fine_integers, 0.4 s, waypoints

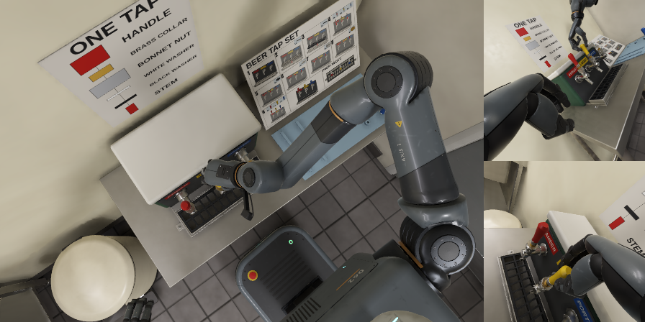R 466 -3 1059, 0 1 -100, 85 53 0, 16, tips 17 30 124, 25 63 124, 6 62 124, -13 41 58. L 330 371 976, 37 -39 -84, -61 59 -54, 22, tips 17 -27 123, 25 -66 124, 6 -66 125, -14 -66 121. Base. Camera 316 44 2107, 15 -12 -98, -64 -76 0
46593,-316,105892,-15132,-27462,-81,1608,1661,2989,12360,2497,6290,12391,560,6203,12421,-1340,4140,5773,32960,37115,97645,-10963,26186,-7694,2200,1653,-2736,12316,2524,-6595,12448,560,-6576,12490,-1429,-6618,12103,0,0,0

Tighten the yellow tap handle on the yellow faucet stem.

46783,-334,105978,-25664,-18143,-70,151,1835,4413,11965,2502,5759,12231,560,5753,12180,-1328,4146,5761,33008,37128,97606,-10962,26185,-7694,2218,1676,-2675,12290,2481,-6604,12445,560,-6560,12467,-1400,-6588,12100,4,-3,4
